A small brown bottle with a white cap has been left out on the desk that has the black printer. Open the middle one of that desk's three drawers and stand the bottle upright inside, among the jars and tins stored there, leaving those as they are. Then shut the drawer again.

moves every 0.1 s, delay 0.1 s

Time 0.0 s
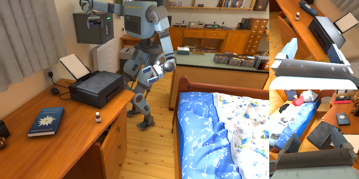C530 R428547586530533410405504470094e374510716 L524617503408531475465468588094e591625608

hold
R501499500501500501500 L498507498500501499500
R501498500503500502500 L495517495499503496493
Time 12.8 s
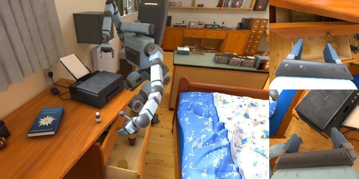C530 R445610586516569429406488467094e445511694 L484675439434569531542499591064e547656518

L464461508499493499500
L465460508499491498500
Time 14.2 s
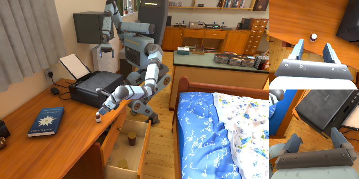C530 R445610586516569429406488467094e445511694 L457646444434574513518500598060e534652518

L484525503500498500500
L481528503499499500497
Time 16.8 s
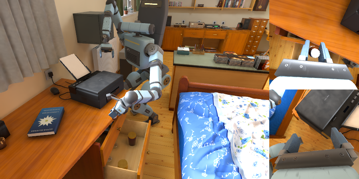C530 R445610586516569429406488467094e445511694 L475659447433574508512501599029e551665524

L530545506501494499500
L523549506500494499500
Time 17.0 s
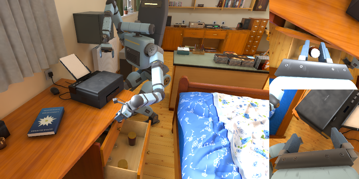C530 R445610586516569429406488467094e445511694 L482669449433574505507500600029e557671528

L519550507500494500500
L515548507500493500500
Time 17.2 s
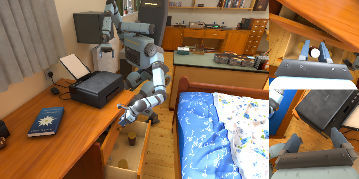C530 R445610586516569429406488467094e445511694 L486680450433574502503500600029e562677533

L511543506500493500500
L508533505500495500500
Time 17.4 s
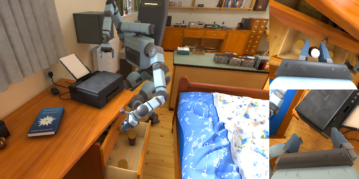C530 R445610586516569429406488467094e445511694 L489690451433574498497500600029e564681538

L505523503500497500500
L503511502
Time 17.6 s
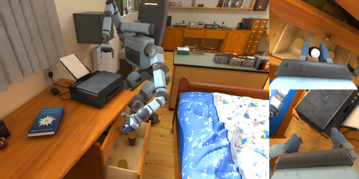C530 R445610586516569429406488467094e445511694 L490695452433574497495500600029e565683541

L501503501
hold
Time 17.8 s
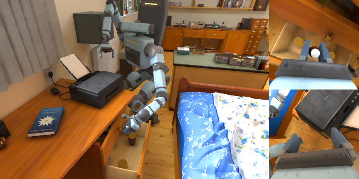C530 R445610586516569429406488467094e445511694 L490696453433574496494500600029e565684541

hold
L499510499500497499500
L499521499500494500500
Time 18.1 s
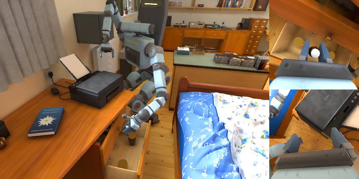C530 R445610586516569429406488467094e445511694 L490696452433574496494500600029e565684542

L499533499500490500500e501511513
L499541499500488500500
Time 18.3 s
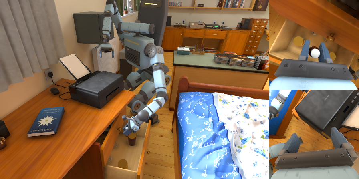C530 R445610586516569429406488467094e445511694 L490702452434574492488500599029e565687545

L498546499500486500500
L497548499499485500500
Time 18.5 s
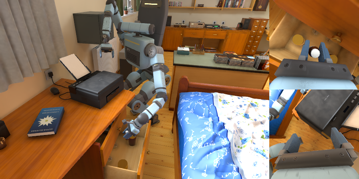C530 R445610586516569429406488467094e445511694 L490712452435574486479499598029e564690549

L494549499499484500500
L490549498500483500500
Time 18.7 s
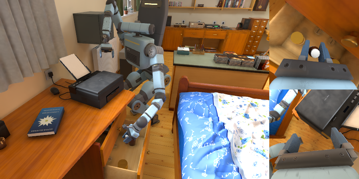C530 R445610586516569429406488467094e445511694 L489723452437574478467500594029e561693553

L486547498500483500500
L483546498500483499500
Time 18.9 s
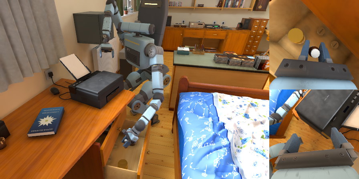C530 R445610586516569429406488467094e445511694 L486733451440574470455499589029e555695556

L482544497500484499500
L483542497499486500500
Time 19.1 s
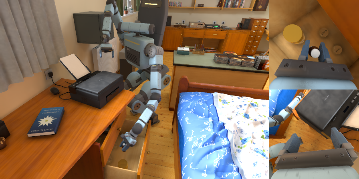C530 R445610586516569429406488467094e445511694 L482744451445575463444500583029e549696558

L486539496499490500500
L488536495500495500500
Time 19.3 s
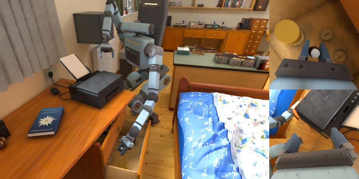C530 R445610586516569429406488467094e445511694 L479753450448574458437500578029e543696558

L491531495500498500500
L494527496
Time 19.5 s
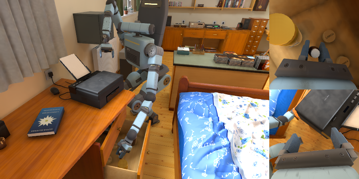C530 R445610586516569429406488468094e445511694 L477761449449574456435500576029e538693554

L498520497
L500513499
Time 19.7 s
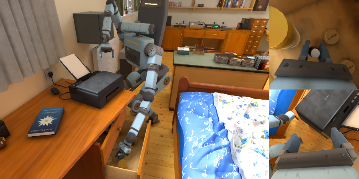C530 R445610586516569429406488468094e445511694 L476766448449574456435500576029e535691551

L500506500
hold
